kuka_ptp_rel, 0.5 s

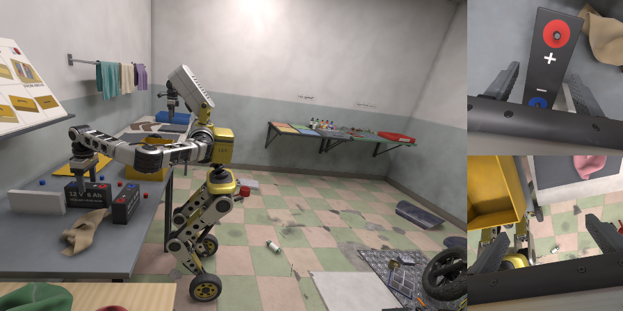R joints 169 76 -126 123 -51 115 -130, 254 -320 1081, 0 0 -100, 0 -100 0, 110. L joints 99 56 -92 86 -85 96 -152, 487 335 920, -1 0 -100, 4 100 0, 72. Torso joints 318. Base. Camera 70 1156 1400, -17 -92 -35, -98 13 13

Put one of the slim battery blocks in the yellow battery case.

L: PTP_REL {A1 -2.41, A2 0.34, A3 -0.59, A4 0.61, A5 -1.16, A6 -2.71, A7 0.15}
